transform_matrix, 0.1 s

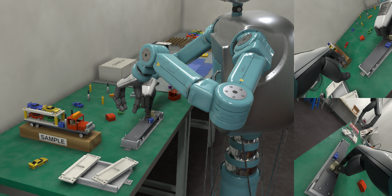R 413 17 57, 1 4 -100, 38 92 4, 0, tips 15 39 124, 16 55 126, 6 45 63. L 471 252 168, 0 0 -100, -87 50 0, 27, tips 15 -26 124, 24 -68 126, 6 -68 126. Base. Camera 384 1257 589, 3 -93 -36, -100 -3 1
right matrix: -0.925 0.381 0.014 0.413 0.381 0.924 0.036 0.017 0.001 0.038 -0.999 0.057; gripper: 0.000; thumb: 0.015 0.039 0.124; index: 0.016 0.055 0.126; middle: 0.006 0.045 0.063
left matrix: -0.499 -0.866 0.000 0.471 -0.866 0.499 -0.001 0.252 0.001 -0.001 -1.000 0.168; gripper: 0.027; thumb: 0.015 -0.026 0.124; index: 0.024 -0.068 0.126; middle: 0.006 -0.068 0.126
base: 0.000 0.000 0.000

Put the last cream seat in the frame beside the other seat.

right matrix: -0.924 0.382 0.011 0.413 0.382 0.924 0.034 0.017 0.002 0.036 -0.999 0.056; thumb: 0.015 0.037 0.124; index: 0.016 0.057 0.126
left matrix: -0.499 -0.866 0.000 0.471 -0.866 0.499 -0.001 0.252 0.001 0.000 -1.000 0.168
